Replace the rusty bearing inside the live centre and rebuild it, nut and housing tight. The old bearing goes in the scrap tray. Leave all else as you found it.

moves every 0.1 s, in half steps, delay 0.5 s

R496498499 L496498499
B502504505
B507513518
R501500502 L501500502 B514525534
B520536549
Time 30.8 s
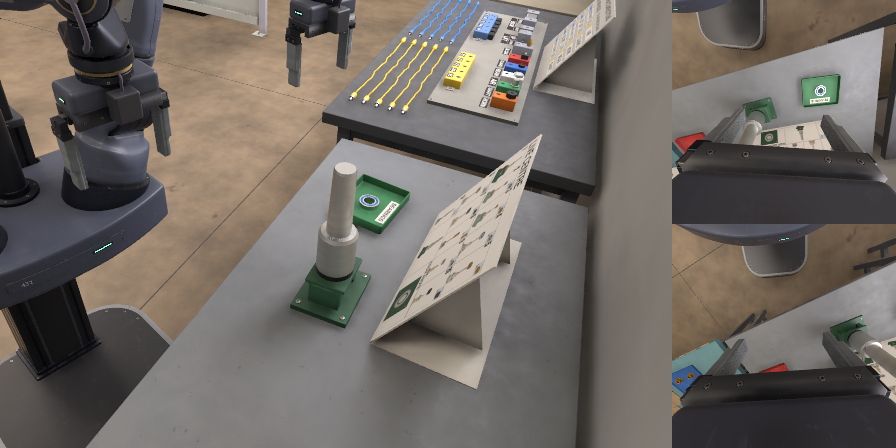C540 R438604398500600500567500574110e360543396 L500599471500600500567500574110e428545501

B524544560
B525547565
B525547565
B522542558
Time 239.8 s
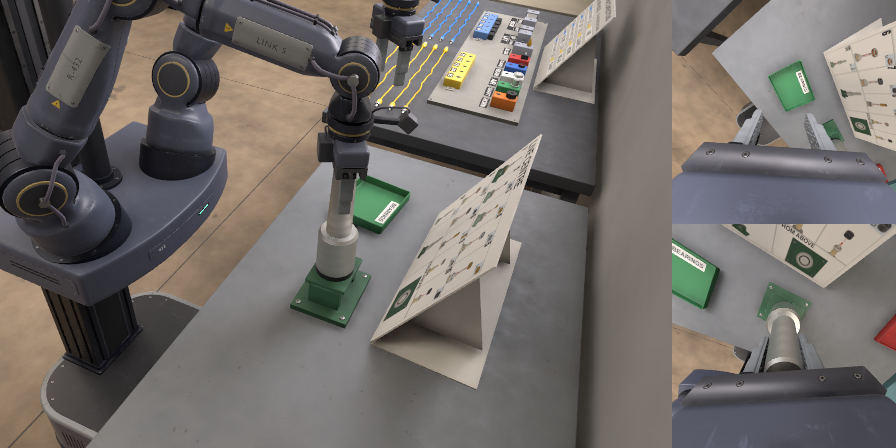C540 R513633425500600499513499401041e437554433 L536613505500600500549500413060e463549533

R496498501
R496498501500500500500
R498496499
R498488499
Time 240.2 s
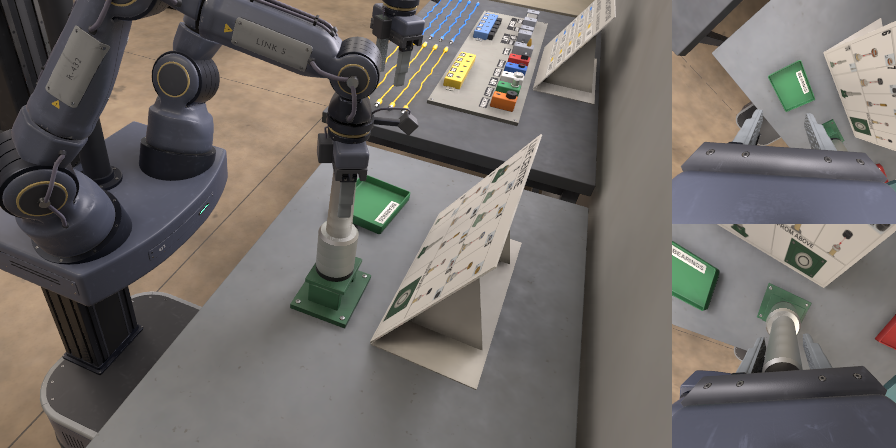C540 R513633425500600500511500401061e437554433 L536613505500600500549500413060e463549533

R496474499
R496448499
R498426499
R497418497
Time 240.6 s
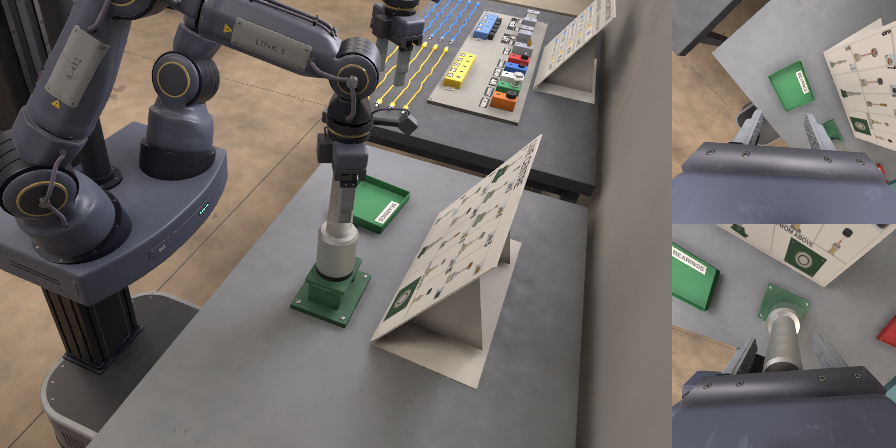C540 R513633425500600500510500401080e437554433 L536613505500600500549500413060e463549533

R495418494
R489428487500498500500
R484440477500494500500
R478454467500488500500
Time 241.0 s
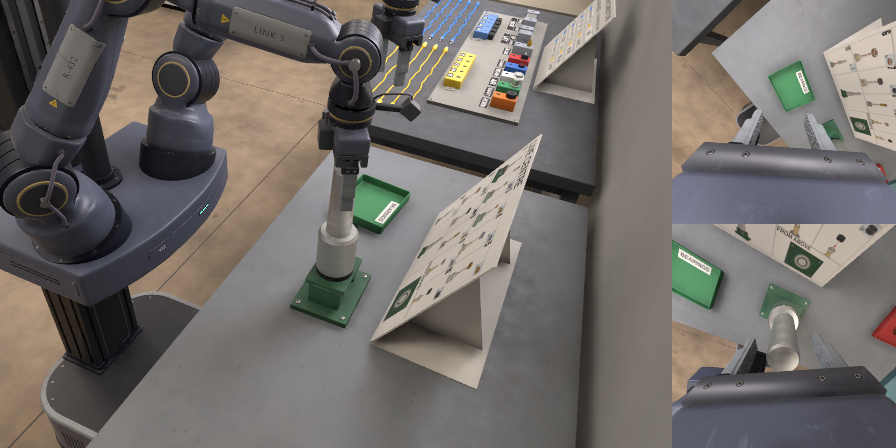C540 R513625425500600500511500401080e436553433 L536613505500600500549500413060e463549533

R473466457500484500500
R465478448500480500500
R461490441500476500500
R459496434500470500500
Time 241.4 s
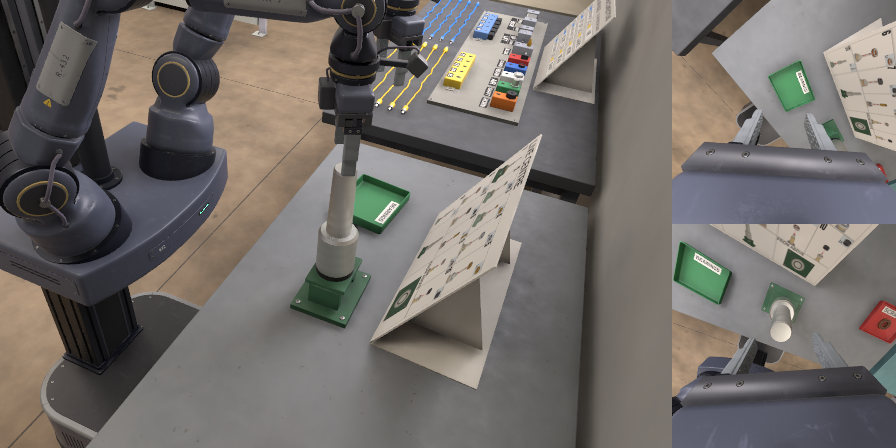C540 R512609423500600500512500401080e433551431 L536613505500600500549500413060e463549533

R457500432500466500500
R457500433500466500500
R455500431498466499500
R452500428498466499500
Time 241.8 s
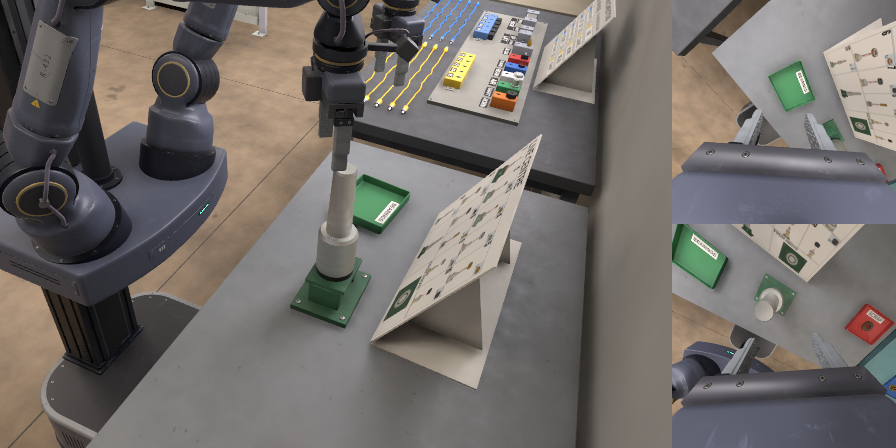C540 R506602414500600500525500403080e428548425 L536613505500600500549500413060e463549533

R452500428499466502500
R453500426499470502500
R457500432500476500500
R468498451500484500500
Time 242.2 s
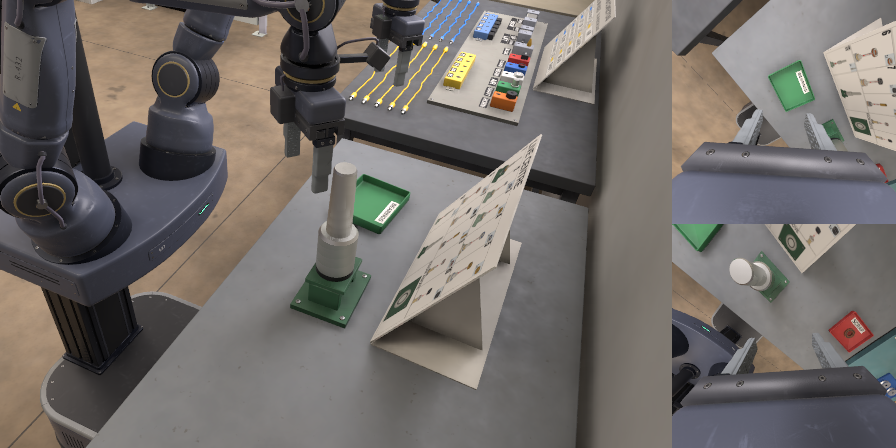C540 R497603399501600500548500412080e420545416 L536613505500600500549500413060e463549533

R479498471500492500500
R489500487498496499500
hold
hold
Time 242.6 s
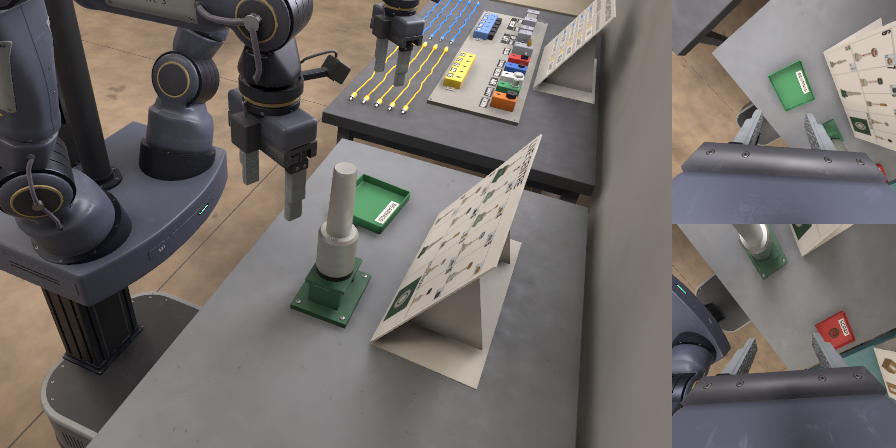C540 R487603383500600500568500426080e412543408 L536613505500600500549500413060e463549533

R498498499
hold
hold
hold
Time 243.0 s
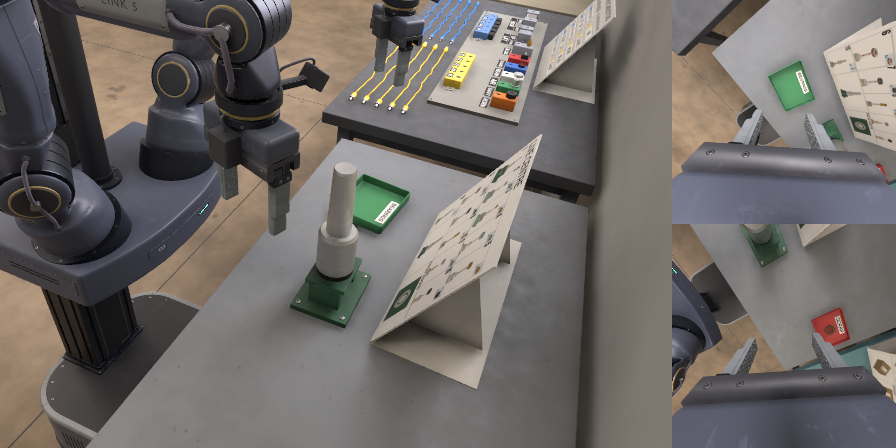C540 R483603378500600500572500431080e409543404 L536613505500600500549500413060e463549533

hold
hold
hold
hold
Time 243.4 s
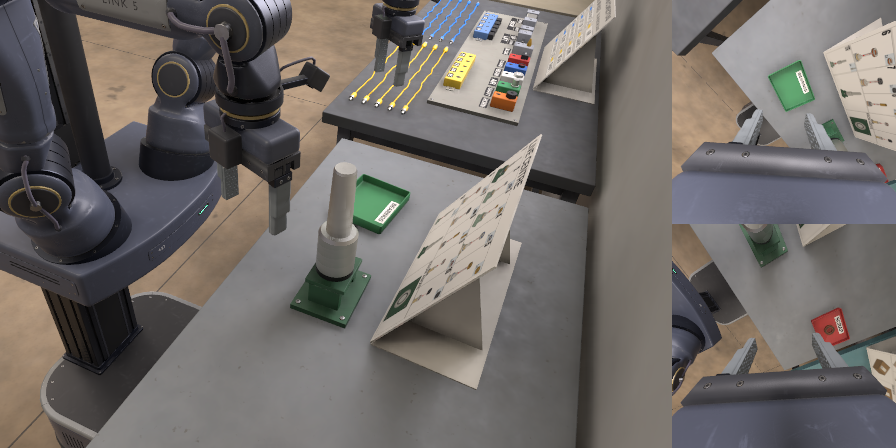C540 R483603377500600500572499431080e409543405 L536613505500600500549500413060e463549533

hold
hold
hold
hold
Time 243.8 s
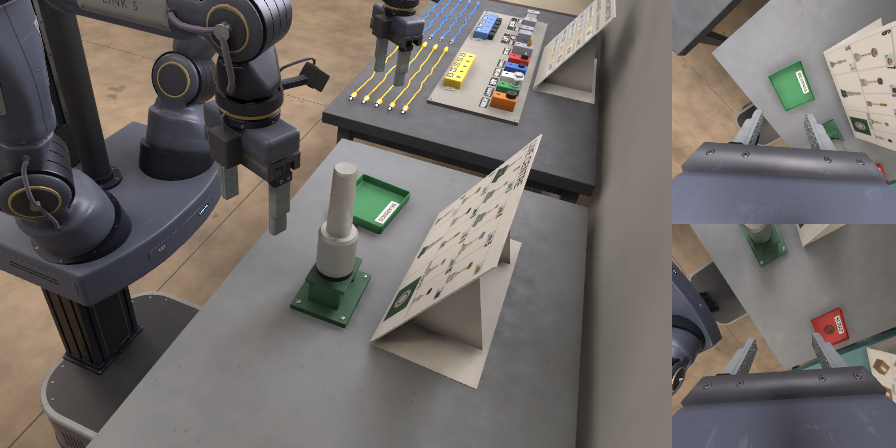C540 R483603377500600500572499431080e409543405 L536613505500600500549500413060e463549533

done
